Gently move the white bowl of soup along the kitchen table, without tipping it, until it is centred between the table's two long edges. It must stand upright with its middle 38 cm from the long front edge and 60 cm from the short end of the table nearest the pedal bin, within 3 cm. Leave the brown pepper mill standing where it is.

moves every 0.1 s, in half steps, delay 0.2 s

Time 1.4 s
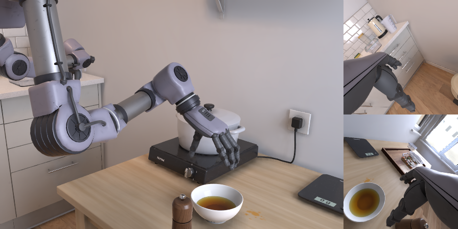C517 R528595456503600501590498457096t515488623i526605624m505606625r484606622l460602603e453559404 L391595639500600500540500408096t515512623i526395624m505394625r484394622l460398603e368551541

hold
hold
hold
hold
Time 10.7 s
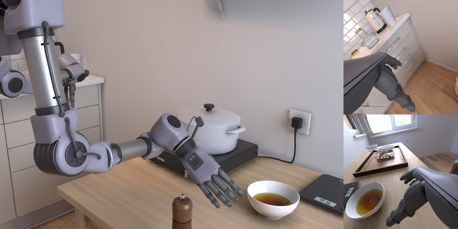C517 R541616463564573525530506405096t515488623i526606624m505606626r484606622l460602603e445578419 L386610640500600500541500409096t515512623i526395624m505394625r484394622l460398603e362566543

R484456497
R491476498
hold
hold
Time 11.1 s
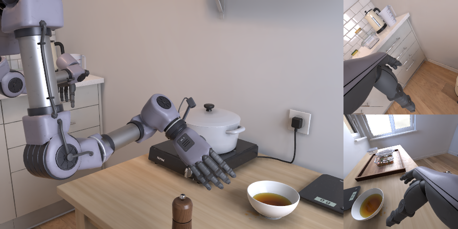C517 R536603461564573525530506405096t515488623i526606624m505606626r484606622l460602603e442578416 L386610640500600500541500409096t515512623i526395624m505394625r484394622l460398603e362566543

hold
hold
hold
hold
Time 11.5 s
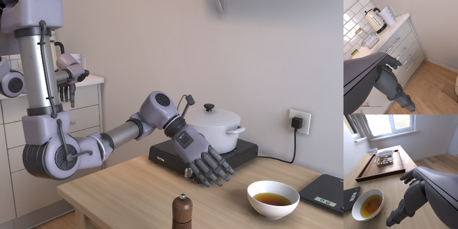C517 R535602461564573525530506405096t515488623i526606624m505606626r484606622l460602603e442578415 L386610640500600501541500409096t515512623i526395624m505394625r484394622l460398603e362566543

hold
hold
hold
hold
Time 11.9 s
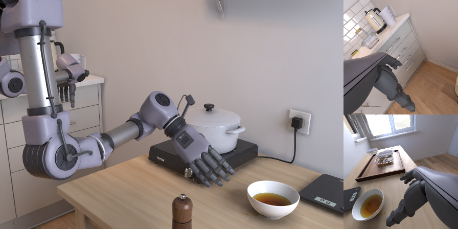C517 R535602461564573525530506405096t515488623i526606624m505606626r484606622l460602603e442578416 L386610640500600501541500409096t515512623i526395624m505394625r484394622l460398603e362566543

hold
hold
hold
hold
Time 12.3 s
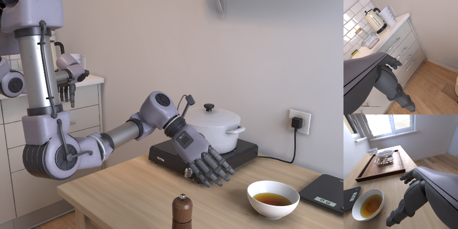C517 R535602461564573525530506405096t515488623i526606624m505606626r484606622l460602603e442578416 L386610640500600500541500409096t515512623i526395624m505394625r484394622l460398603e362566543

hold
hold
hold
hold
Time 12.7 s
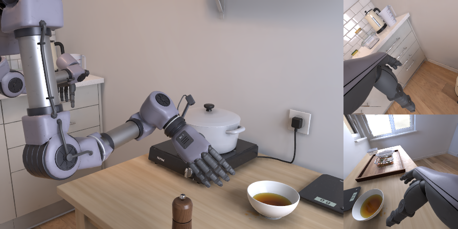C517 R535602461564573525530506405096t515488623i526606624m505606626r484606622l460602603e442578416 L386610640500600501541500409096t515512623i526395624m505394625r484394622l460398603e362566543

hold
hold
hold
hold
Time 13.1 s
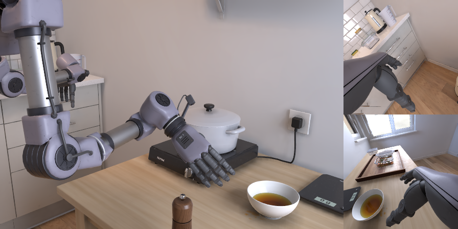C517 R535602461564573525530506405096t515488623i526606624m505606626r484606622l460602603e442578416 L386610640500600501541500409096t515512623i526395624m505394625r484394622l460398603e362566543

hold
hold
hold
hold
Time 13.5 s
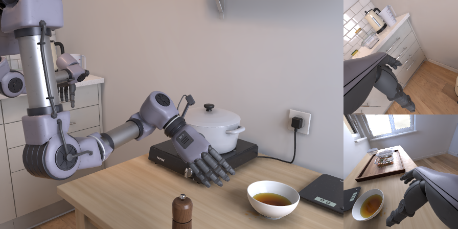C517 R535602461564573525530506405096t515488623i526606624m505606626r484606622l460602603e442578416 L386610640500600501541500409096t515512623i526395624m505394625r484394622l460398603e362566543

done
